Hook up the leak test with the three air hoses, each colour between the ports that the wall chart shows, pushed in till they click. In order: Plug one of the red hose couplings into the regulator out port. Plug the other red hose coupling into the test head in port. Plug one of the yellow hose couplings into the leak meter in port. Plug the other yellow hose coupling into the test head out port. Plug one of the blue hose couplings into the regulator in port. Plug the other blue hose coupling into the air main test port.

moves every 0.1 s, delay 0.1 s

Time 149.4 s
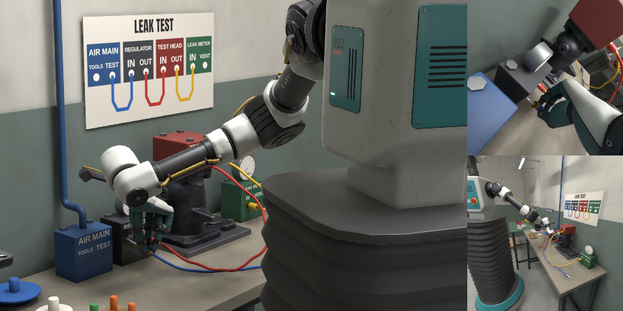C513 R457640638502600499547500588006t517537624i526559627m505556626r490543556l478542551e522565617

R506498494
R506498494
R505498495
hold
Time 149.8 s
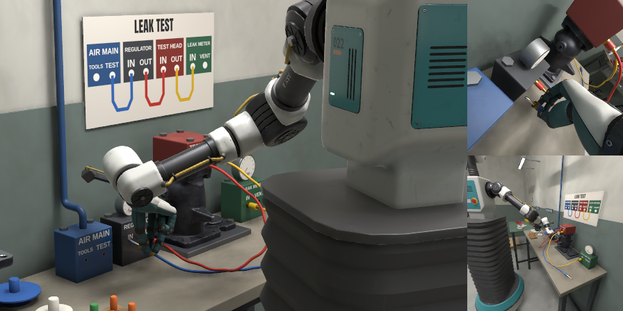C513 R459640636501600499547500588006t517537624i526559627m505556626r490543556l478542551e523564618

R501498498
hold
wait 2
R501498495500497500500
R503498490500494500500
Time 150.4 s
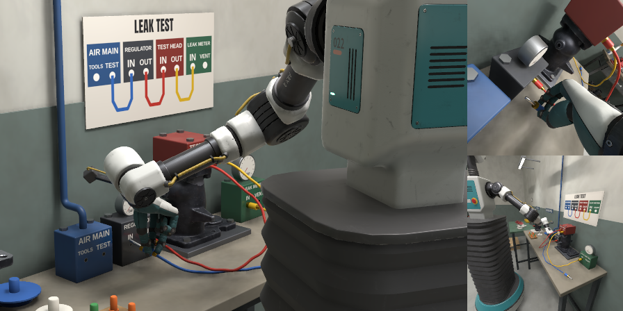C513 R459639636502600499547500589006t517537624i526559627m505556626r490543556l478542551e524563618

R505499484501490500500
R507501480501486500500
R508506480501484500500
R508510482500485501500
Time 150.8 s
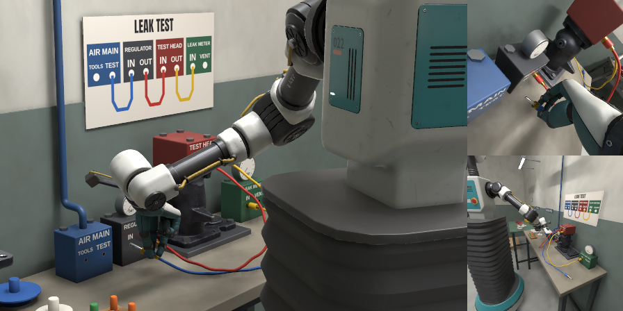C513 R462640630502600501532499595006t517537624i526559627m505556626r490543556l478542551e529565618

R506511487499489501500
R504510492499493501500
R502511496
R500512498
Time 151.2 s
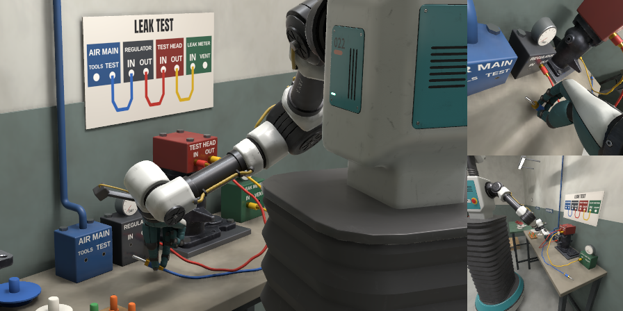C513 R464645625500600500519500598006t517537624i526559627m505556626r490543556l478542551e534569615

R499511499
R500509499
R500506498
hold
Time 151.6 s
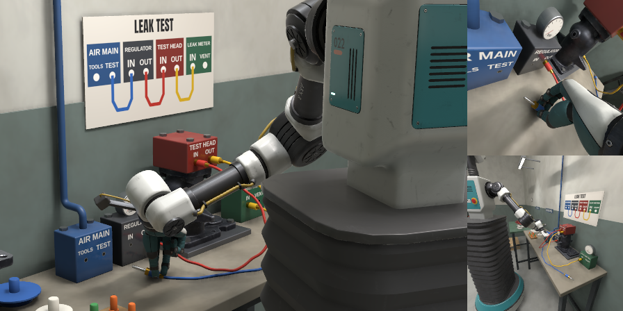C513 R464648625500600500519500598006t517537624i526559627m505555626r490543556l478542551e535573612

hold
R500503499t505547471i491469485
Rt503535481i494478490m500484489r500499502l500499501
R501502499t499510495i497495496m501500496r500496504l501498505
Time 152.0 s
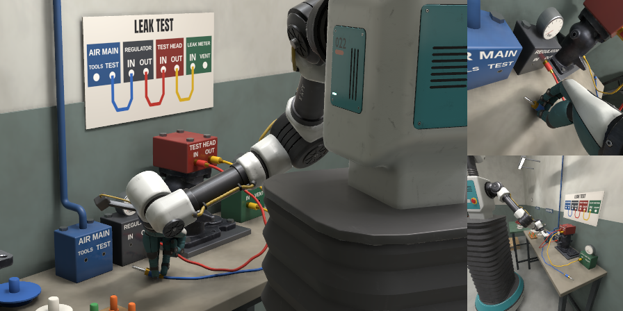C513 R464648625500600500518500598006t517537624i526559627m505556626r490543556l478542551e534573612

Rt498491500i498508499m502511500r500498508
R501502499500502500500t498489500i496511499m504513501r500499507l501499507
R501502499500504500500t498487501i498509499m502513502
R501499499500507500500t499493500i498505499m501505500r500500502l500499502
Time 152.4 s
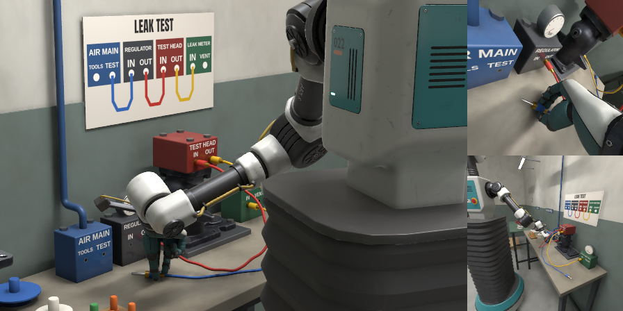C513 R464649625500600500520500598023t515529624i525566625m506567625r490540564l479539558e534574611

R501498499500509500500t500497500i498503500m500502500r500500501l500500501
R501499500501508500500i499500500r500500501
R500501500501505500500t500500501i500499500m499499500
Rt500501500i501498500
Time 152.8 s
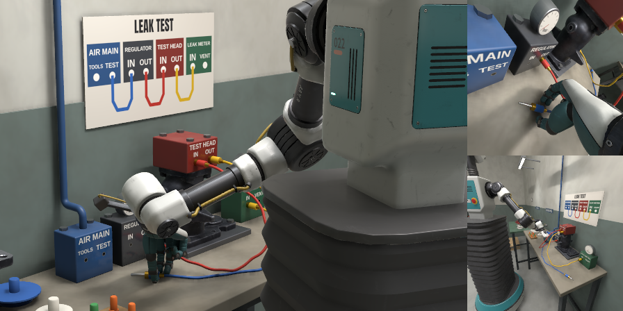C513 R464649626500600500530500595031t515524624i523570625m507569625r490540566l479539559e533575610

R500501499500501500500t502512498i500496500m500495499r500500499l500500499
Rt503526492i499489498m500488496r500500497l500500497
Rt504534488i498486496m499485494l501500497
Rt499490502i500503501m500505501r500500501l500500501
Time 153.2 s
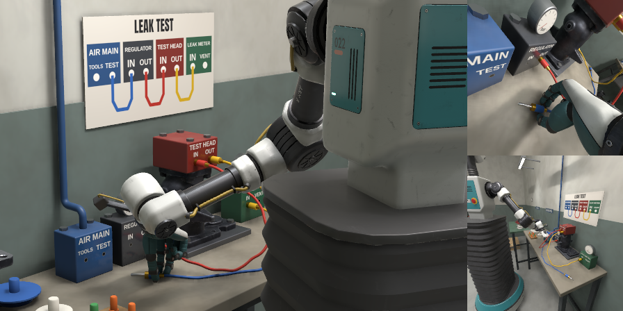C513 R464650626500600500531500595010t516538621i523564624m506563623r490540564l479539558e533575610

Rt498483504i501506502m500507503l500500502
Rt498482504i501507502m501508503
Rt499487502i501507501m500503501l500500501
Rt500491501
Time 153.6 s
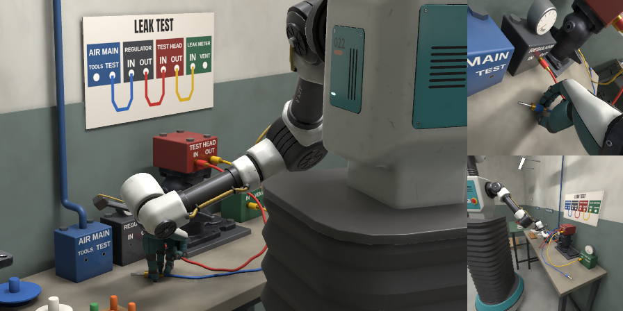C513 R464649626500600501531499595028t515526624i524568626m506568626r490540566l478539559e533575610

Rm500501500
R500501498500498500500t500504500i500495500m500495500
R499501498500493500500
R498500499500490499500t500506500i500494500m500495500
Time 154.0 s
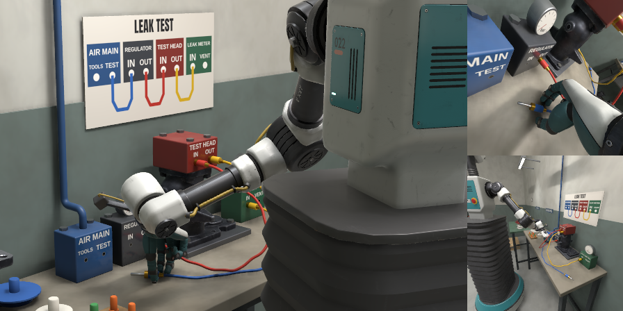C513 R464649626499600500530500595029t515524625i524569626m506567626r490540566l478539559e533574611

Rt500506500i500493500m500495500
Rt500506500i500494500m500495500
Rt500507500i500493500m500494500
Rt500507499i500493499m500494499
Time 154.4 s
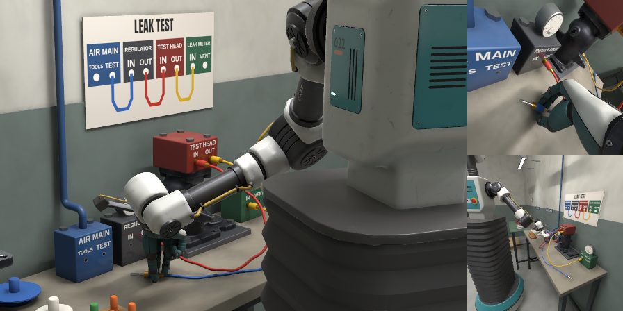C513 R464649625500600500522500597018t515528625i524561626m506560626r490540566l478539559e534574611

Rt500508499i500493499m500500499
Rt500503499i500494500m500502500
Rt502518494i498493497m500493497r500500499l501500499
Rt504535485i496485493m499484493r500500497l501500497
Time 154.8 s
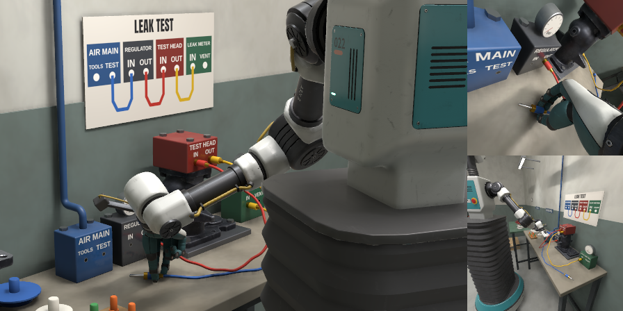C513 R464649626500600500522500597012t514530625i525555626m506559625r490540566l478539559e534574611

Rt508549472i494477487m498476487
Rt508548472r500500497l501500497
Rr500500497l501500498
R500495499t508547471i494475487m498477486l500500498
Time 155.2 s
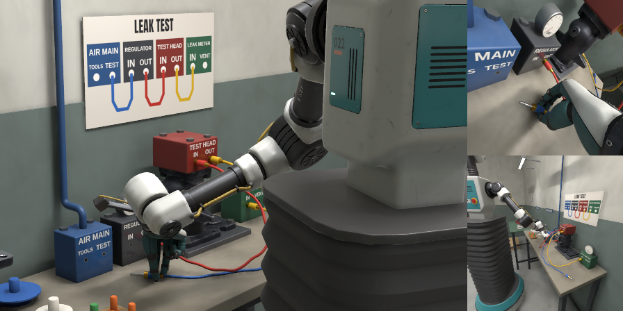C513 R464649626500600500522500597008t514534624i524556626m507556625r490540562l479539556e534574611

R500487499r500500497l500500498
R499480499500502500500
R499477499500504500500t508548471m498476486r500501497l500501498
R498480500500509499500
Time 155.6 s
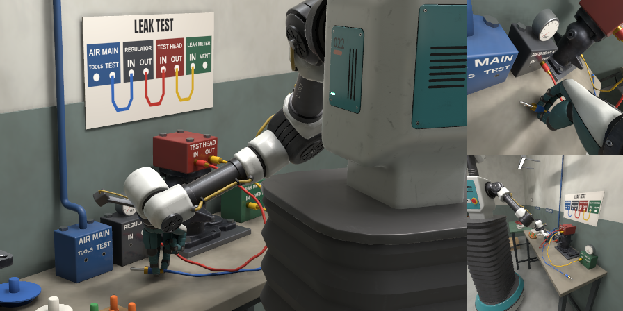C513 R464645626500600500524500597007t514534624i525556626m506556625r490540559l479539554e532568616

R497484501500514499500
R497490502499518499500i493474487r499501498l500501499
R497493503499519500500
R499495504500519500500
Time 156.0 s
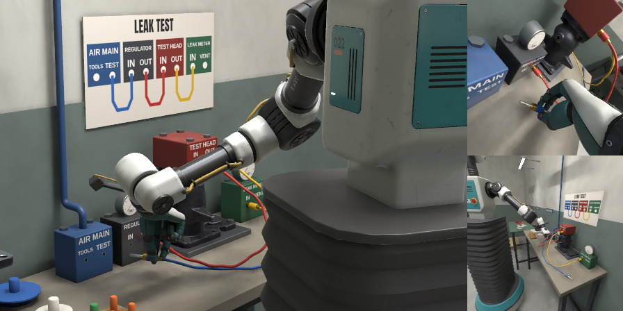C513 R463640627501600499542500591007t515534624i525557626m507556625r490541557l478541552e527565617

R500495506501518500500m498475485r500502499l500501499
R502497507501518500500
R504500509501518500500
R503502509500516500500
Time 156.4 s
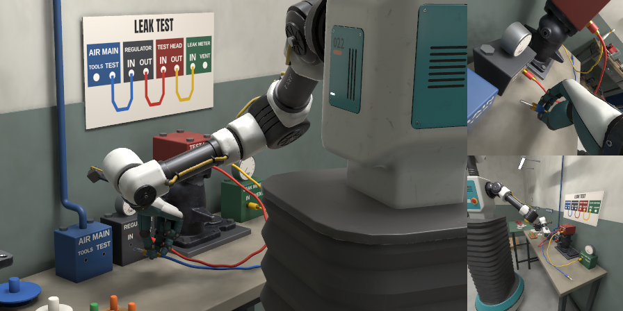C513 R463639629500600500564500577007t515534624i524557626m506556626r490543556l478542551e523565617

R500502509500513500500
R495500509500508500500
R492499509
R492498507
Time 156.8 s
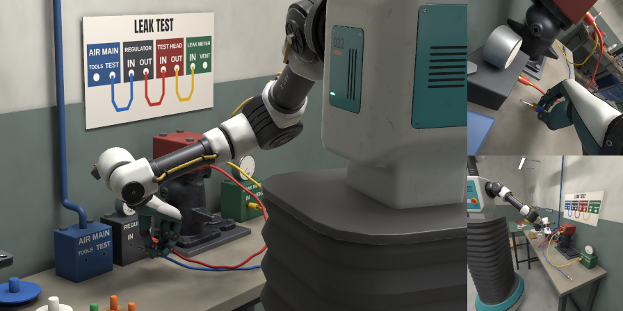C513 R462640634500600500575500566007t515534624i524557626m506556626r490543556l478542551e519566615

R494498503
R497498501
hold
R500498500
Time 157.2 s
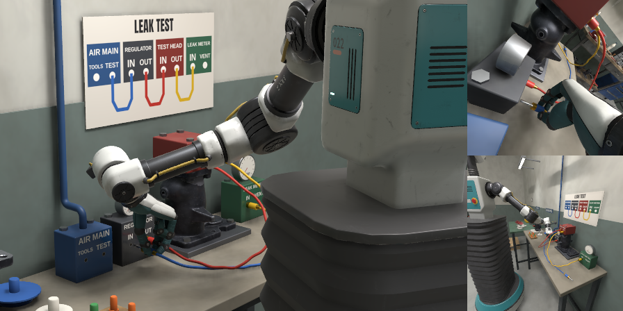C513 R460640635500600500575500566007t515534624i524557626m506556626r490543556l478542551e518567614

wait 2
R499498501500499500500
R497498503500499499500
R495498504500499499500
R495498503
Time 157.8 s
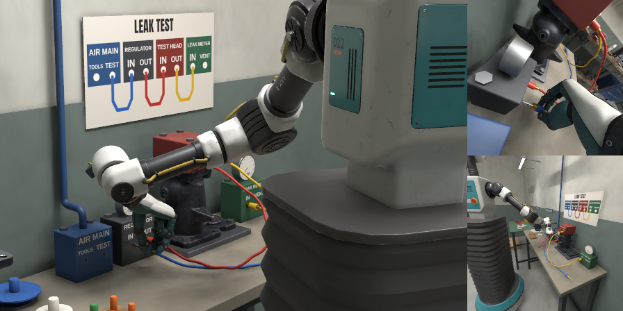C513 R459640637501600500574499567007t515534624i524557626m506556626r490543556l478542551e517568613

R496498502
R496498502
R497498502
R498498501
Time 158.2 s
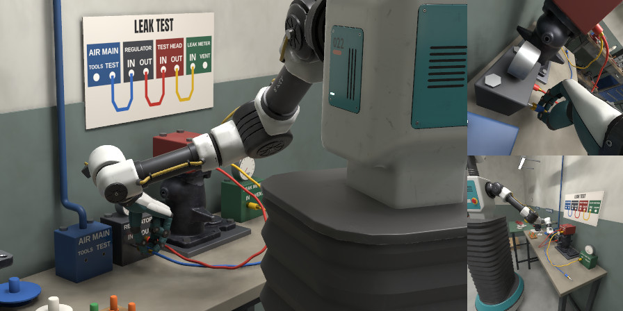C513 R457640638501600499574499567007t515534624i524557626m506556626r490543556l478542551e515569611

R499498500
hold
hold
hold
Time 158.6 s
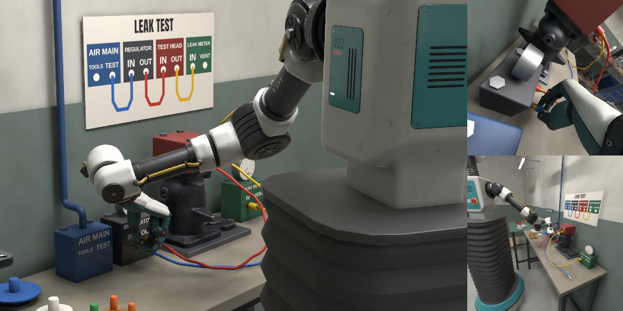C513 R457640638501600499574499567007t515534624i524557626m506556626r490543556l478542551e515569611

hold
hold
hold
hold
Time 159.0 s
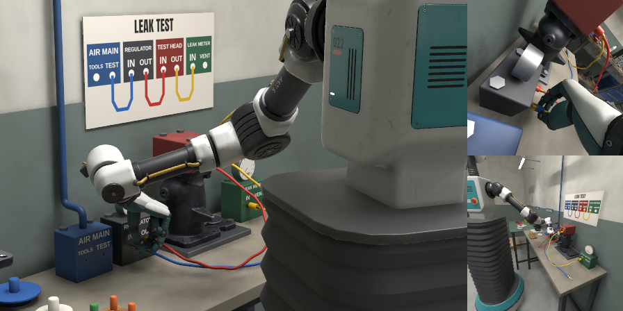C513 R457640638501600500574499567007t515534624i524557626m506556626r490543556l478542551e515569611

hold
hold
hold
hold
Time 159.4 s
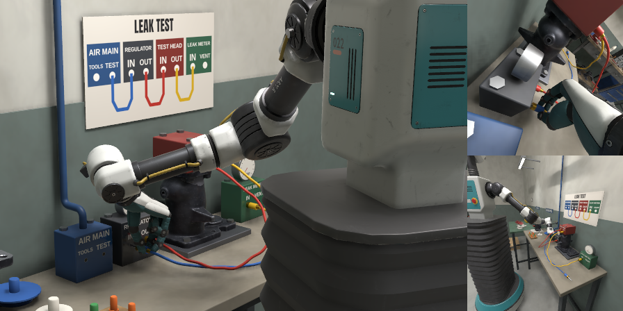C513 R457640638501600500574499567007t515534624i524557626m506556626r490543556l478542551e515569611

hold
hold
hold
hold
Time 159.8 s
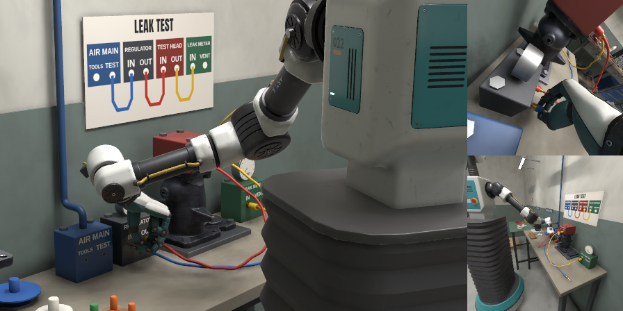C513 R457640638501600500574499567007t515534624i524557626m506556626r490543556l478542551e515569611

hold
hold
hold
hold
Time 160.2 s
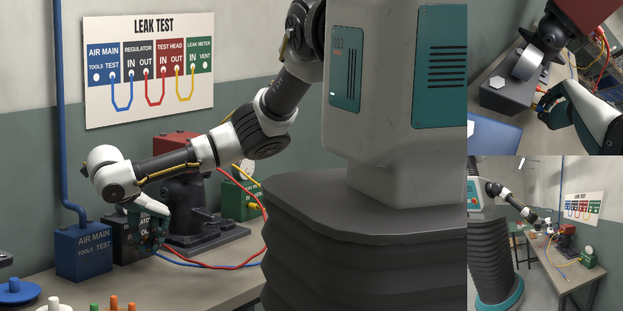C513 R457640638501600500574499567007t515534624i524557626m506556626r490543556l478542551e515569611

R497497501
R495497503
R493497503
R492497503
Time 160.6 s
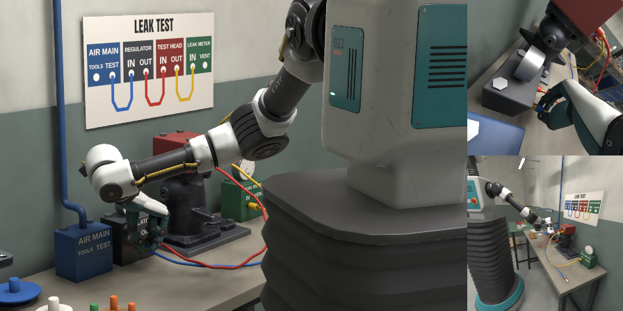C513 R456640639502600499574499567007t515534624i524557626m506556626r490543556l478542551e514570610

R491496505
R492496505
R491495506
R489496507
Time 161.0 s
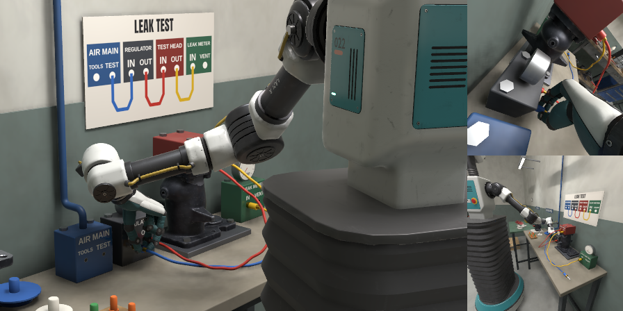C513 R454640640502600499574499567007t514534624i524557626m505556626r490543556l478542551e511571608

R488496506
R487496505
R486495505
R487495504
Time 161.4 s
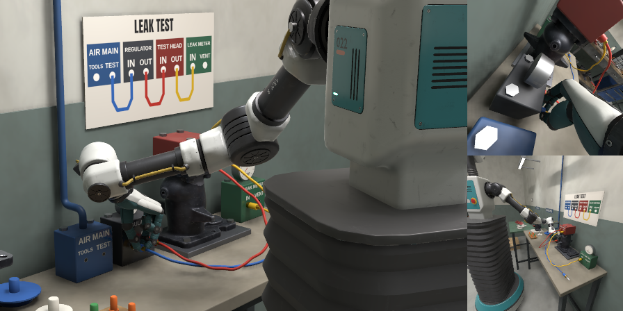C513 R452639642502600499575499567006t511535624i524557626m505556626r490543556l478542551e508572605

R488495504
R488495504
R488495505t512547472i494472486
hold
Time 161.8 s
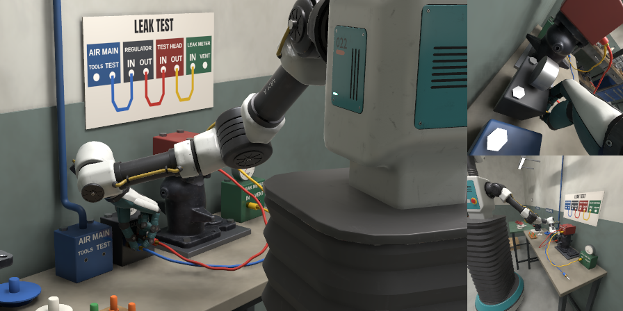C513 R451639643503600498575498566006t510536623i524557626m505557626r490543556l478542551e505573604

R494497502
R500499499
R503500498
R504500497t511547471i493471485m499474484
